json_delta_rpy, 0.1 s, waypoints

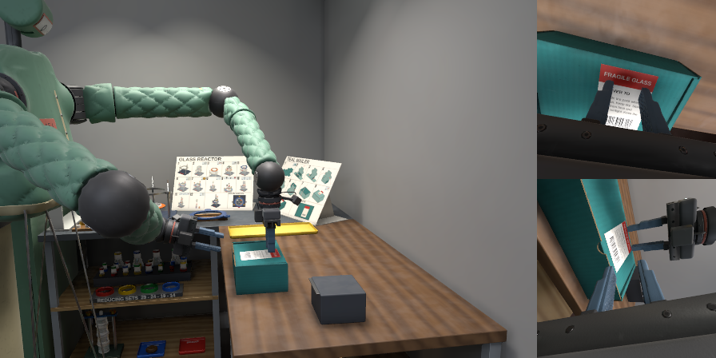R 620 -29 127, 95 13 -27, 26 4 96, 30. L 772 -7 107, 0 0 -100, 14 -99 0, 35. Base. Camera 790 -1261 503, -2 99 -15, 100 1 -2

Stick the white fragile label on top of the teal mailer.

{"right": {"position": {"x": -6.3, "y": -0.9, "z": 2.1}, "rotation": {"roll": 0.3, "pitch": -0.3, "yaw": -0.1}}, "left": {"position": {"x": -29.9, "y": -5.4, "z": -5.0}, "rotation": {"roll": 0.0, "pitch": 0.0, "yaw": -0.9}}, "base": {"forward": 0.0, "left": -0.1, "turn_left": -0.1}}
